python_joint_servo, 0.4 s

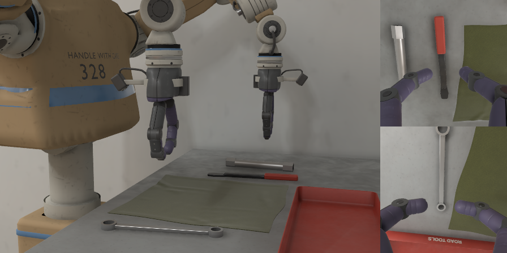R joints 128 24 -115 129 -62 20 96, 301 -188 127, 0 0 -100, -11 99 0, 32, tips 0 -27 130, 0 21 131. L joints 124 17 -127 97 -60 28 -100, 418 198 119, 0 0 -100, 5 -100 0, 35, tips 0 29 146, 0 -22 146. Torso joints 517. Base. Camera 559 -875 286, -30 94 -15, 95 30 0
right.servo_j([2.233, 0.424, -2.010, 2.254, -1.087, 0.355, 1.681])
right.gripper.move(0.032)
right.move_thumb(0.000, -0.027, 0.130)
right.move_index(0.000, 0.021, 0.131)
left.servo_j([2.166, 0.289, -2.223, 1.687, -1.043, 0.494, -1.741])
left.gripper.move(0.035)
left.move_thumb(0.000, 0.029, 0.146)
left.move_index(0.000, -0.022, 0.146)
torso.move(0.517)
base.move(0.000, 0.000, 0.000)

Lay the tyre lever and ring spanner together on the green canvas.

right.servo_j([2.149, 0.425, -2.041, 2.319, -1.070, 0.219, 1.708])
right.gripper.move(0.025)
right.move_thumb(0.000, -0.021, 0.130)
left.servo_j([2.108, 0.309, -2.236, 1.716, -1.014, 0.420, -1.722])
left.gripper.move(0.032)
left.move_thumb(0.000, 0.025, 0.146)
left.move_index(0.000, -0.024, 0.147)
